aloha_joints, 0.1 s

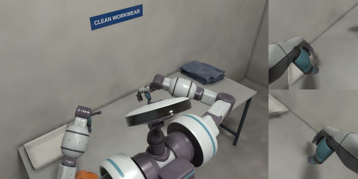R joints 54 71 -40 112 63 -65 27, 654 -395 1086, 0 0 -100, 99 17 0, 64, tips 21 15 153, 29 100 154, 6 101 154. L joints 53 24 -35 112 28 -97 34, 691 68 1077, 0 -1 -100, -98 18 0, 64, tips 21 -16 153, 30 -100 155, 6 -100 154. Torso joints 550. Base. Camera -427 414 2176, 68 -45 -58, -58 -81 -4
[0.929, 0.423, -0.618, 1.955, 0.497, -1.694, 0.588, 0.54, 0.021, -0.016, 0.153, 0.030, -0.100, 0.155, 0.006, -0.100, 0.154, 0.936, 1.231, -0.705, 1.958, 1.091, -1.137, 0.466, 0.54, 0.021, 0.015, 0.153, 0.029, 0.100, 0.154, 0.006, 0.101, 0.154, 0.550, 0.000, 0.000, 0.000]

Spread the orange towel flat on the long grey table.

[0.930, 0.422, -0.618, 1.955, 0.497, -1.694, 0.588, 0.54, 0.022, -0.016, 0.153, 0.030, -0.101, 0.155, 0.006, -0.101, 0.154, 0.936, 1.231, -0.705, 1.957, 1.091, -1.136, 0.466, 0.54, 0.021, 0.015, 0.153, 0.030, 0.101, 0.154, 0.006, 0.101, 0.155, 0.550, 0.000, 0.012, -0.002]
